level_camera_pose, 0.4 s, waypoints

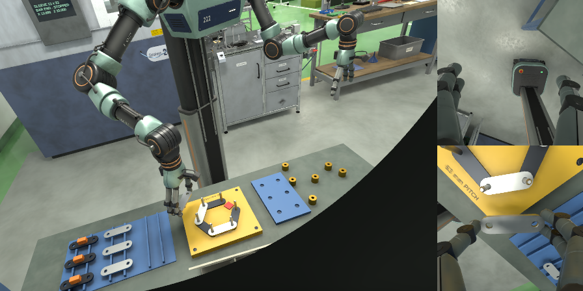R -195 595 561, 0 100 0, -32 0 -95, 81, tips 0 -49 146, 12 49 147, -12 49 147. L 436 470 986, 0 100 0, -68 0 -74, 126, tips 0 75 145, 12 -74 147, -12 -74 147. Base. Camera 680, -8 58 81, 99 14 0
R451649390500600500468500405081t500500500i500500500m500500500 L609617496500600500432500426126t500500500i500500500m500500500 B500500500

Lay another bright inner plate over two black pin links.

R468646392501600500528500404066t500510500i500492500m500491500 L609618496500600500432500426126
